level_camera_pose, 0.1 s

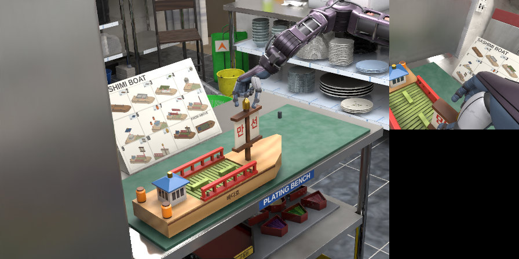R 104 585 1424, -18 91 -37, -90 0 44, 25, tips 13 14 104, 13 65 106, 5 37 63, -8 34 56, -18 33 50. Base. Camera 1673, -3 42 91, 100 7 0
R526646606482591463410500544025t500500500i500500500m500500500r500500500l500500500 B500500500

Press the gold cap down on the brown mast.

R526646607482591463410500544024t500500499i500501499m500499499
